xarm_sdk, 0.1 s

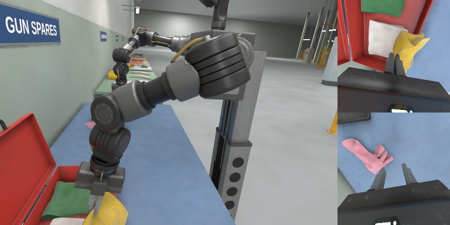R 499 -276 977, 0 0 -100, -100 -8 0, 45. L 507 516 925, 22 1 -98, -97 -4 -22, 4. Base. Camera 399 973 1351, -15 -94 -32, -99 13 7
right.set_servo_cartesian([499.3, -275.6, 977.1, 179.8, -0.2, -85.3])
right.set_gripper_position(349)
left.set_servo_cartesian([506.6, 515.7, 925.4, -167.2, -0.2, -87.6])
left.set_gripper_position(30)
base.move(0.0, 0.0, 0.0)

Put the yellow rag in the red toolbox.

right.set_servo_cartesian([499.3, -275.8, 977.0, 179.7, -0.2, -85.3])
left.set_servo_cartesian([531.7, 516.8, 908.1, -166.1, -0.2, -87.6])
left.set_gripper_position(48)
